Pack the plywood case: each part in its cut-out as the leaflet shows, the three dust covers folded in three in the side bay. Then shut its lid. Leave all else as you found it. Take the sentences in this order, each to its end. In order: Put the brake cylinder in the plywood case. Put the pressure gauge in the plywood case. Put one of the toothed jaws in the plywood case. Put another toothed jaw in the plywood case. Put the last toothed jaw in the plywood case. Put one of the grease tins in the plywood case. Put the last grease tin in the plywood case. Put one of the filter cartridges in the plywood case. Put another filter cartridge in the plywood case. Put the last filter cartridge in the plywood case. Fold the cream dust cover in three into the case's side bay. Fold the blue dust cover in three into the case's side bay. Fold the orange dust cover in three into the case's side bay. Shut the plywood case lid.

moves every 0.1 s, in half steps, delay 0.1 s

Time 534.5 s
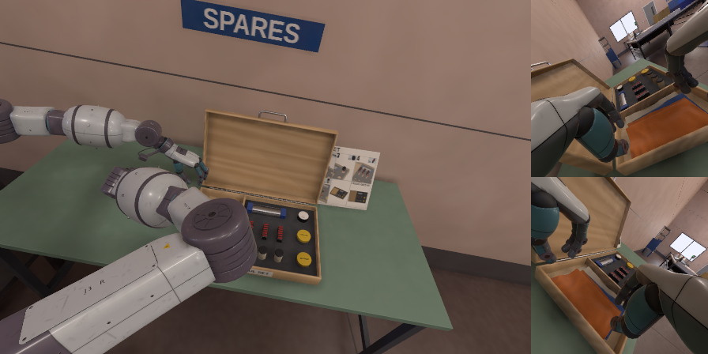C542 R448692392514599503597486520025t522535653i530581655m506581654e493600314 L450688441521598499402521503025t522465653i530419655m506419654e304627422

L501500498
hold
hold
hold
R513470502501494498500t500498500i500502500m500502500 L478486499502496501500e477478501
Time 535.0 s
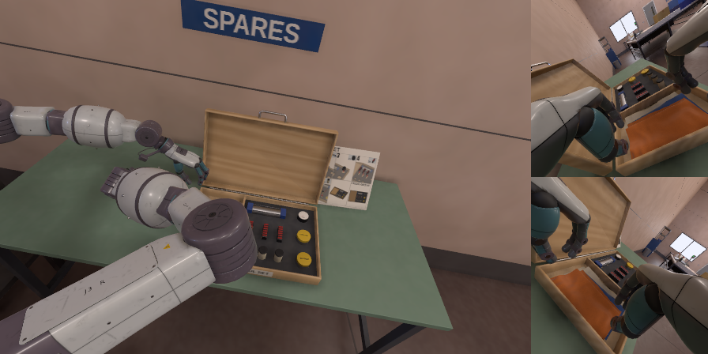C542 R448692392514599503597486520025t522535653i530581655m506581654e494600314 L450688440521598499402521503025t522465653i530419655m506419654e304627422

R527442507501486496500 L456474500500492503500e453464500
R533426509502484494500 L442462498500490503500
R531432508502484494500e514456461 L441468492499490504500
R533434512502484494500e512456459 L446468493500490503500e470476498
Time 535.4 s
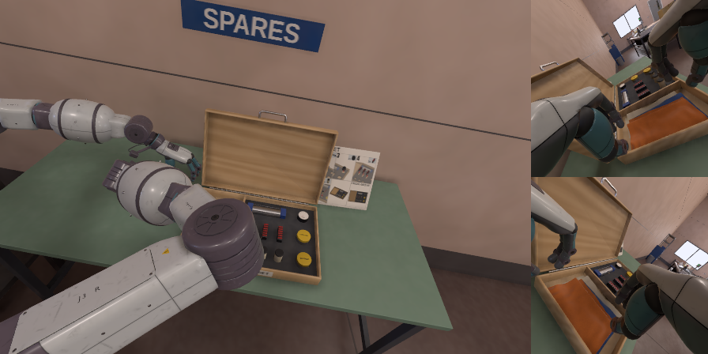C542 R454680394517598505594483529028t521534653i530582655m506583654e496593309 L441682440519598501402519497025t522465653i530419655m506419654e296622422

R534436515502484494500e510460458 L449468495500492503500e447474494
R535440516502484494500e512472459 L446478493498490503500
R534436517504484495500e510470458 L446470493498490503500
R533436519504484495500e509470460 L447466491499490504500
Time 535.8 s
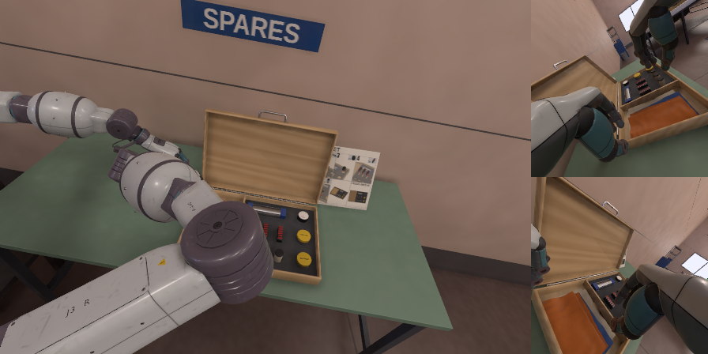C542 R462665398520597509589478541028t521533653i530583655m506583654e499583298 L428675438517599502402517489025t522465653i530419655m506419654e282614420

R532442518504484495500e511478461 L445470490499488504500
R534444522504484495500e509482464 L445474490499488504500
R535448523504484495500e507482466 L448474490499488504500
R534452525502486497500e508488469 L447478489498488506500
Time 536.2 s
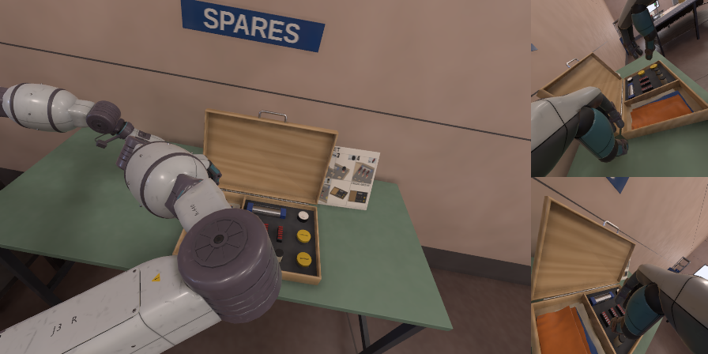C542 R468654402522597513583474549028t521533653i530583655m506583654e500580292 L418670436515599503403515482025t522465653i530419655m506419654e273611418

R534450525505486496500e507488470 L449472488499488504500
R534458525504484495500e505488472 L447480484498488506500
R533456526505484496500 L449474485499486504500
R533464526504486498500 L448478483498486506500
